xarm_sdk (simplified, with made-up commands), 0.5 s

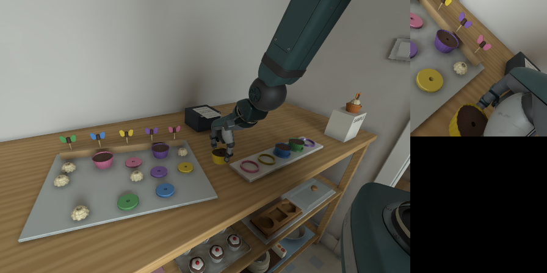R 430 -224 895, 0 1 -100, 83 -55 -1, 29, tips 15 14 124, 15 73 126, 6 44 65. Base. Camera 268 265 1213, 36 -81 -47, -90 -44 7
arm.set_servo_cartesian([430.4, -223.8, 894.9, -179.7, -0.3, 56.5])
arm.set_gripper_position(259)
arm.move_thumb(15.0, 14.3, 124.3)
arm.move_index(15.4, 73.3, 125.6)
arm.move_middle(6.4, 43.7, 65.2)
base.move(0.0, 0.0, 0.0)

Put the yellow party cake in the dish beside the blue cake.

arm.set_servo_cartesian([350.3, -319.6, 893.9, -179.9, 0.0, 40.3])
arm.set_gripper_position(120)
arm.move_thumb(14.9, 22.4, 124.3)
arm.move_index(15.4, 65.1, 124.6)
arm.move_middle(6.4, 44.5, 64.8)
base.move(0.1, 0.0, 0.0)
